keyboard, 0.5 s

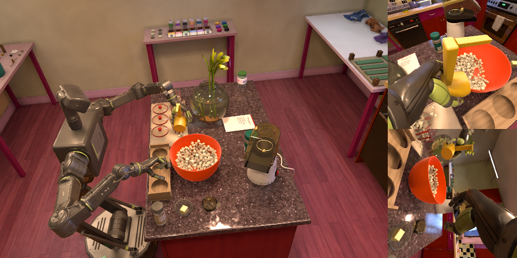R -216 1099 938, 71 70 -6, 32 -25 91, 42, tips 15 19 124, 24 75 125, 6 76 125, -10 40 66, -21 39 59. L -157 1122 1319, -16 86 -48, -99 -12 12, 67, tips 17 -6 125, 21 -88 126, 4 -89 125, -13 -90 121, -28 -85 109. Base. Camera 2267, -5 66 75, 100 7 0

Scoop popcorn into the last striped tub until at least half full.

R> s1 L> d41 f4 s114 k3 j1 x15
